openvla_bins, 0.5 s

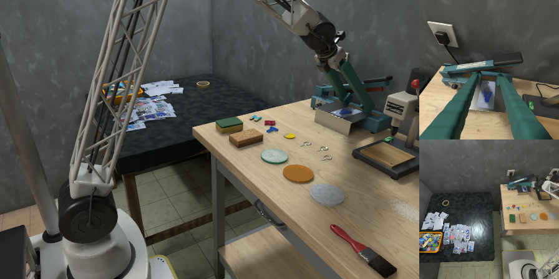R 570 -145 1188, 61 45 65, 51 40 -76, 67. Camera 1421, -2 -88 -47

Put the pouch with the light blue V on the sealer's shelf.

123 126 123 126 127 130 99
